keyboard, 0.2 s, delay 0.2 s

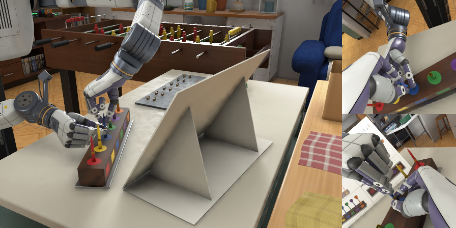R -180 375 765, 94 28 18, 18 0 -98, 0, tips 15 37 125, 16 56 125, 7 44 64, -10 42 57, -22 41 52. L -175 341 765, 0 100 -1, 100 0 2, 0, tips 16 -38 124, 16 -54 125, 6 -45 66, -10 -42 58, -22 -41 53. Base. Camera 448, 0 40 92, 100 0 0

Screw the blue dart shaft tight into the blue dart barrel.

L> a1 w1 e24 index 0 1 0 middle 0 -1 -1
